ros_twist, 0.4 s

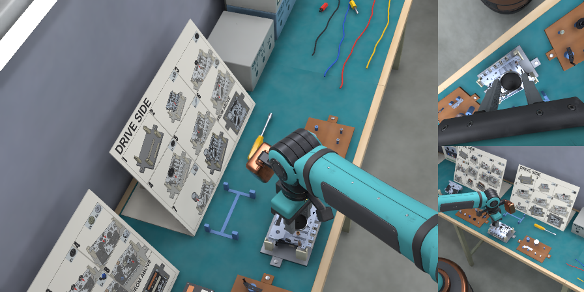R 570 -130 880, 0 0 -100, 7 100 0, 40. Camera 178 419 2014, 45 -42 -79, -77 -63 -10

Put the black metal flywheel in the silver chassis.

twist: {linear: {x: -0.002, y: 0.001, z: -0.023}, angular: {x: 0.00, y: 0.00, z: 0.00}}
gripper: {position: 0.035}
